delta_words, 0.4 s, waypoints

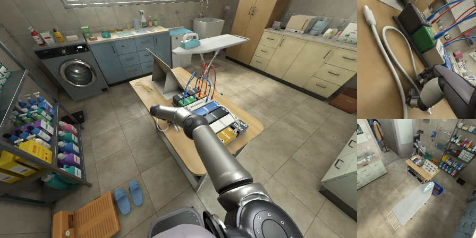R -30 615 514, 8 100 -5, 83 -4 56, 12, tips 14 22 91, 14 56 91, 5 36 62, -8 34 55. Base. Head -18 48. Camera 1375, 0 74 67, 100 0 0

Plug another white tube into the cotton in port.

R right 1 up 3 tipaway 0 open 3t500499500i499504501m500500500r500500500 B500500500 E499500
